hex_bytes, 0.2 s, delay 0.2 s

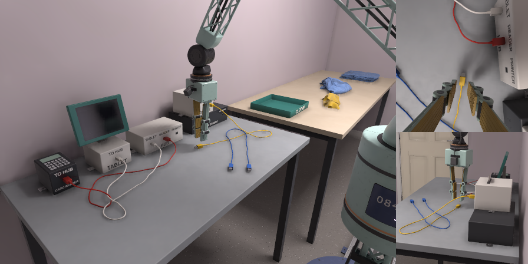R 16 471 1085, 0 100 0, -56 0 83, 31. Camera 1358, 0 39 92, 100 -1 0

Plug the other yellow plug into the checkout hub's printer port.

7FE7FB8EA7FF7F57DBD2F
